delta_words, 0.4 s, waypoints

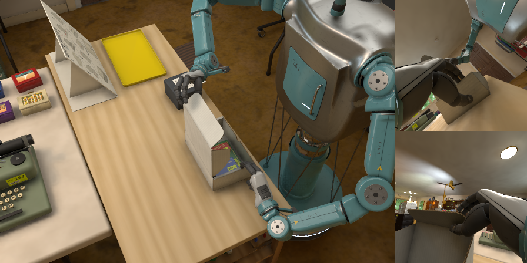R -29 888 878, -2 36 -93, -60 -75 -28, 41, tips 15 19 125, 21 75 126, 4 75 125. L 161 1082 735, -35 55 76, 22 84 -50, 47, tips 15 -16 124, 21 -77 125, 4 -77 125. Base. Camera 1899, 0 76 65, 100 1 0

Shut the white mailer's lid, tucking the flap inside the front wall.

R left 6 up 19 away 29 tipaway 3 tipright 6 open 4t500498500i500502500m500501500 L down 7 tipnear 1 tipright 1 close 15t500500500i499507499m501506499
